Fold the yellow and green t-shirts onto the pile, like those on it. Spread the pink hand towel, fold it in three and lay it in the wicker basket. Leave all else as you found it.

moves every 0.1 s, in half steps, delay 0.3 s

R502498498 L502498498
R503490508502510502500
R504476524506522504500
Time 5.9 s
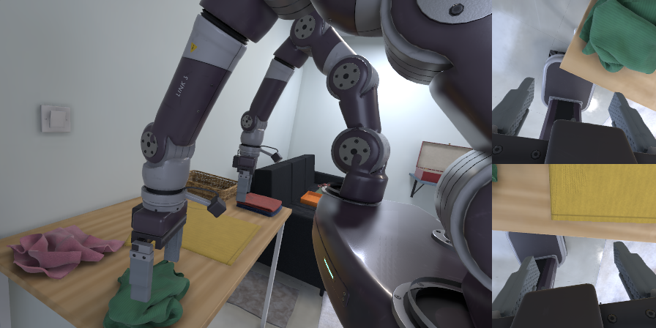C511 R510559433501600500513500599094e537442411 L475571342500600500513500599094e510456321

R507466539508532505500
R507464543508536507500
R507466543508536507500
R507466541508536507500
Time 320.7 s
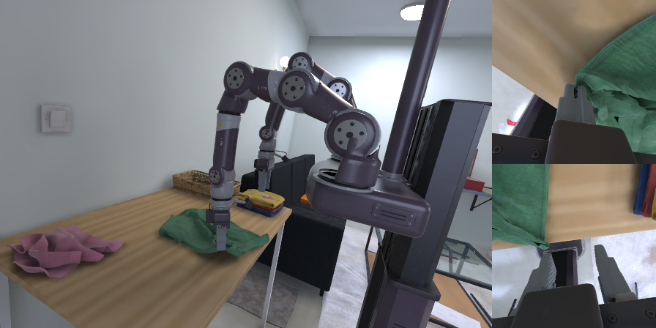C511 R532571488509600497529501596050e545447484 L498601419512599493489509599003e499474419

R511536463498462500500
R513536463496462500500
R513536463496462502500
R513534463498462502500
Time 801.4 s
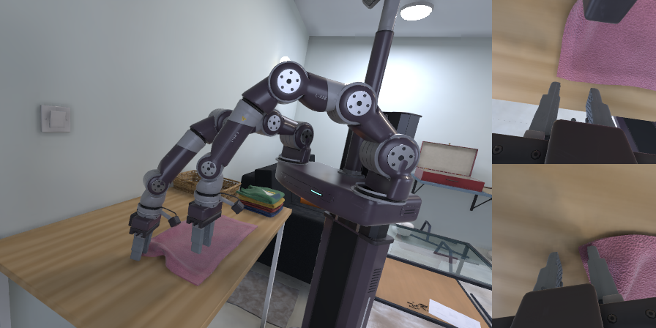C511 R437612414488599493506507600034e486505443 L485590399500600500541500591035e525475400

R480502495494530500500
R480502495494528500500
R480502497494528500500
R482502497494530500500
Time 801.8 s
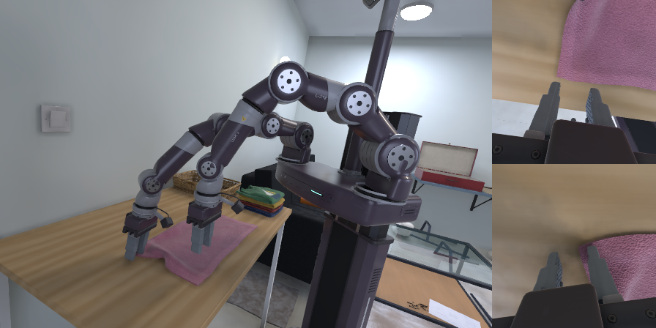C511 R433612414488599494523509597034e486508443 L485590399500600500541500591035e525475400

R480502495494530500500
R482500495496526500500
R490488497498516500500
R500470500
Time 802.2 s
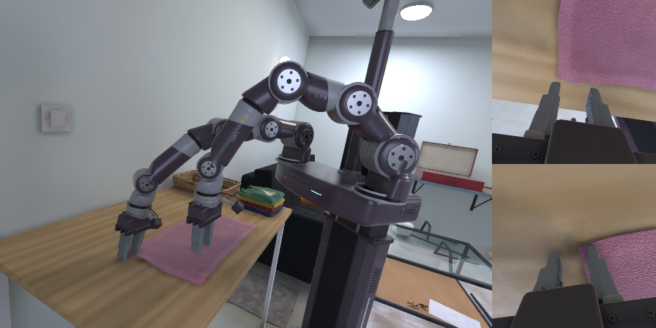C511 R428611413487599493545512589034e485514444 L485590399500600500541500591035e525475400

R512444503500492502500
R526430506504480500500
R524446504504482498500
hold
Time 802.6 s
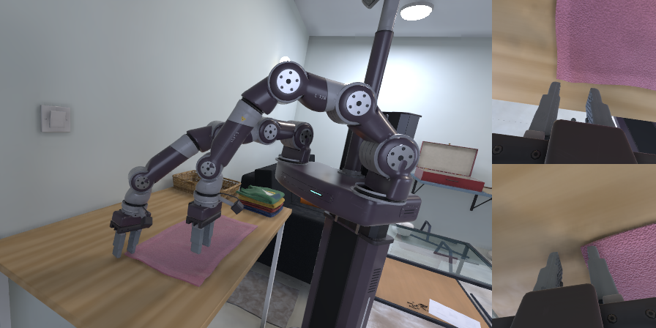C511 R426608412487599493553513584034e485509444 L485591399500600500541500591035e525475400

hold
hold
hold
R502496500
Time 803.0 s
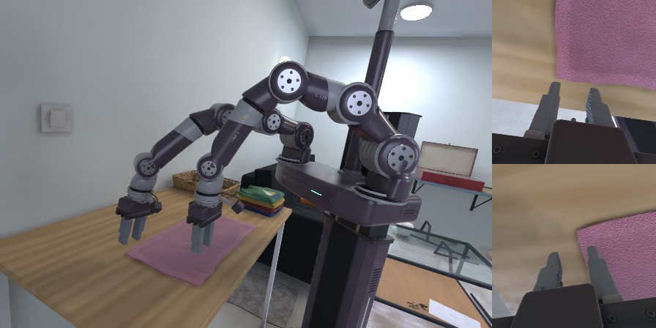C511 R430599413488599493544511589034e486501444 L485590399500600500541500591035e525475400

R502494498
hold
hold
hold
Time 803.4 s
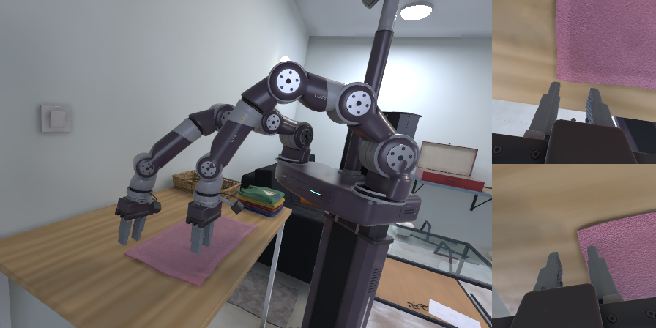C511 R429600413488599494544511589034e486501444 L485590399500600500541500591035e525475400

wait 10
R513512513502496496500 L500532498500498500500
R522526526505492490500 L500566496500496500500
R522538532507492488500 L500586496
R514540527507492490500 L500582496
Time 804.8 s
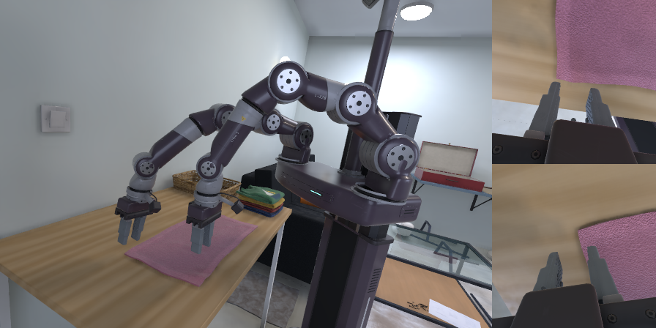C511 R430599413488599494544511589034e485501444 L485591399500600500541500591035e524477400

R509538517504494494500 L502562498
R506532506 L502540498
R504522500 L502524500
R504514500 L502516500
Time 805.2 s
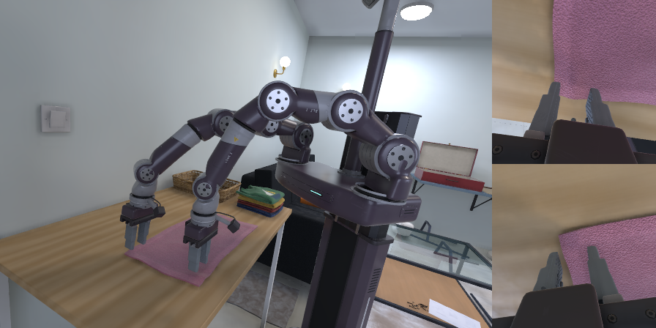C511 R433608419496600497539504592034e484508446 L485608398501600500539500592035e520490399

R502506498 L502508500
hold
hold
R502502500500500500495 L502502500500500500495
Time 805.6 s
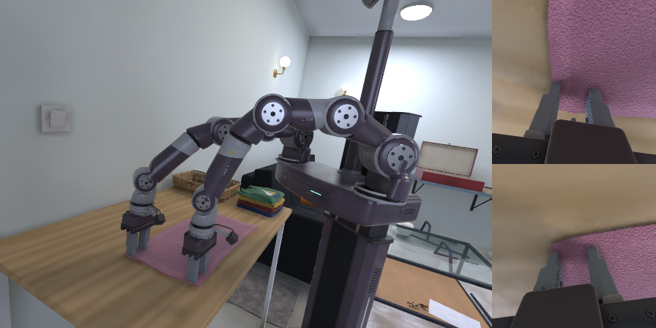C511 R433612419496600498539504592034e484512446 L485613398500600500539500592035e519494399

hold
R502502500500500500495 L502502500500500500495
L502502500500500500495
R502502500500500500495
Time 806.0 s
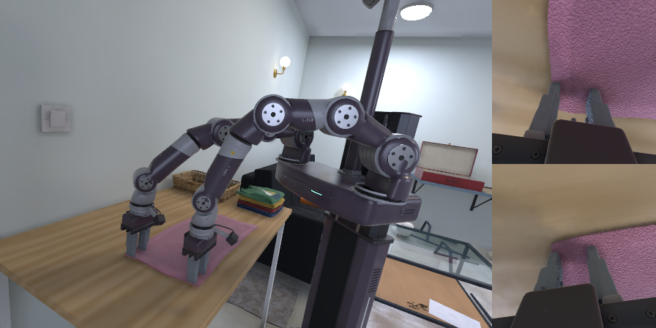C511 R433612419496600498539503592029e484512445 L485612398500600500539500592030e519494399

L502502500500500500495
R502502500500500500495
L502502498500500500495
R502502500498500502495
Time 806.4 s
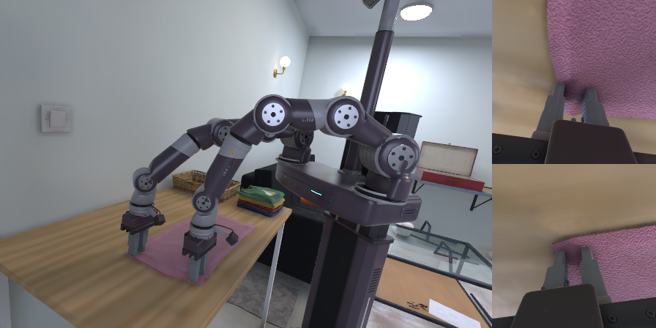C511 R433612419497600498539503592020e484513445 L485612399500600500539500592020e519494399

L502504498500500500495
R504502500500500500497
L504504500500500500497
R502502500500500500497
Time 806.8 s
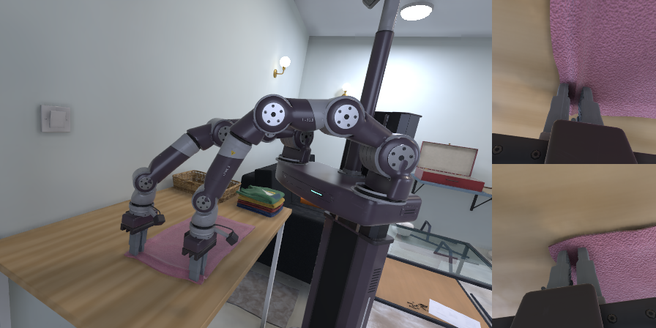C511 R433612419496600498539504592012e484512446 L485612398500600500539500592011e519494399

L504502500500500500497
hold
hold
R504502500500500500497
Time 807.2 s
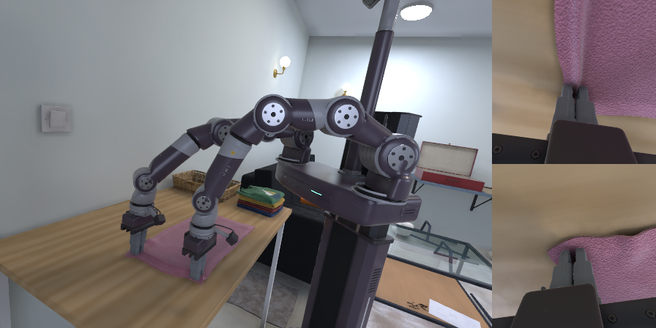C511 R433612419496600498539504592007e484512446 L485612399500600500539500592004e519494399

hold
L504504498500500500504
hold
hold
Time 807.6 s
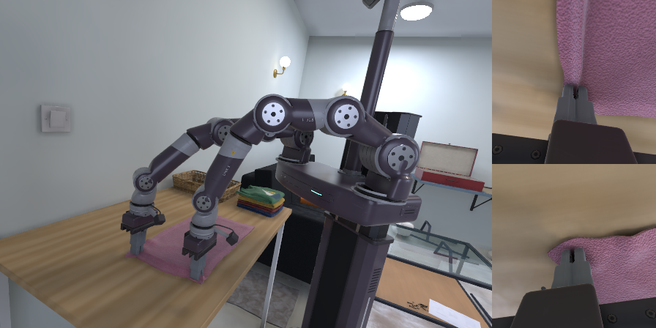C511 R433612419496600497539504592004e484512446 L485612399499600500539500592005e519494399

R502502500502500500504
hold
hold
R504480502500500498500 L504480502
R506458506498500496500 L506458506498500500500
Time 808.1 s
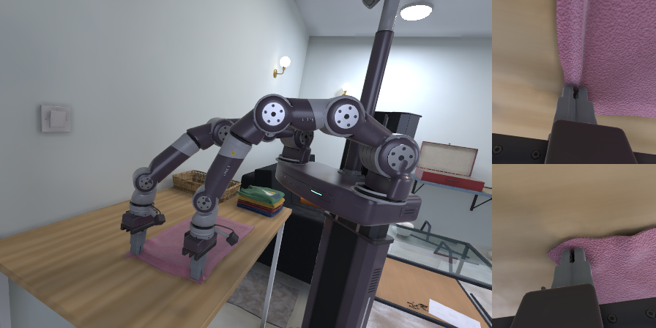C511 R433612419496600498539503592004e484512445 L485612399499600500539500592005e519493399

R507446515 L507446515496500500500
R513446521496500500500 L513446521496500500500
R516450529496502502500 L516450527496500502500
R516454533496500504500 L518456531
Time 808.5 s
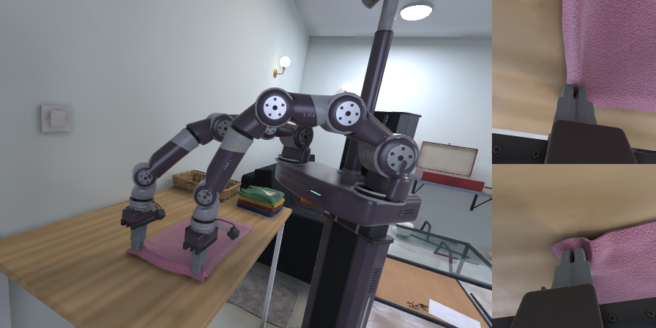C511 R434606420498600497539503592004e484505446 L485606400499600499539501592005e521487401

R519458539496500504500 L519462537498500500500
R521462546496500504500 L521466542498500500500
R522470550496500504500 L523470548496498502500
R524476552496500504500 L524476550
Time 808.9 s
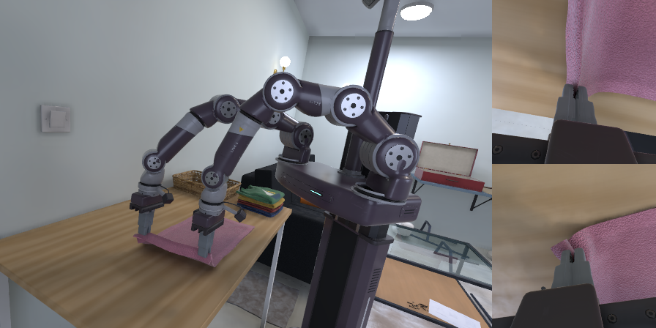C511 R437597427496600494539507592004e485490451 L488597406498600497540504592005e524478406

R524480556496500504500 L526482552498500500500
R524486556496500502500 L528488554498500500500
R526494556496500502500 L526494556
R526500558496500504500 L526502554498500502500
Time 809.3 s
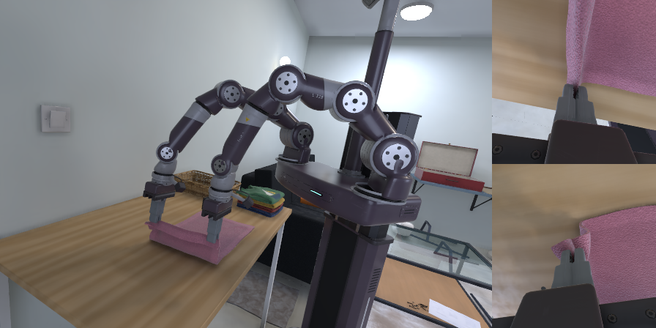C511 R441591437493599490539512591004e486479458 L492592417497600494539506592005e528473413

R524506556496500504500 L526508552496500502500
R524512554496502504500 L526512550
R522518550496502504500 L527518548498500500500
R521522546496500504500 L523524544498500502500
